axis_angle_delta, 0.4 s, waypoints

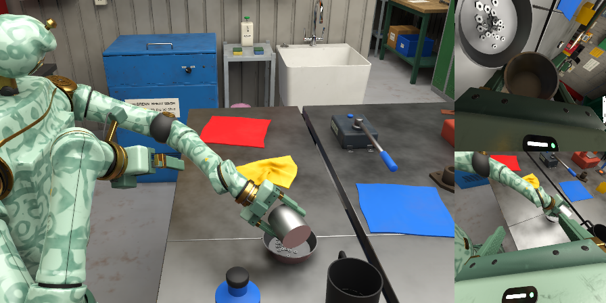R 384 -138 1212, 43 71 -56, 90 -31 30, 110. L 694 -30 973, 80 -28 -54, 57 6 82, 79. Camera 530 -854 1634, 1 88 -47, 100 -2 -2

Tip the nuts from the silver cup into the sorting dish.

right position: 0.0 0.0 0.0
left position: -2.9 -0.3 -0.3; rotation: 0.81 -0.21 -0.55 18.1; gripper: 6.9
